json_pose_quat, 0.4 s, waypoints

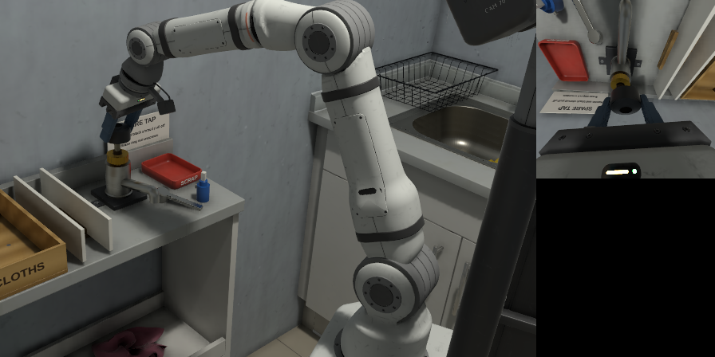R 674 -95 163, 42 -8 -90, 17 98 0, 51. Camera -69 909 724, 33 -82 -47, -91 -41 7
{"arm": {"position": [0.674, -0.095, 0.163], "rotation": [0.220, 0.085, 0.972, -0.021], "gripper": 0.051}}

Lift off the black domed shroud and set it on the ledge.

{"arm": {"position": [0.610, -0.020, 0.116], "rotation": [0.218, 0.062, 0.974, -0.019], "gripper": 0.041}}
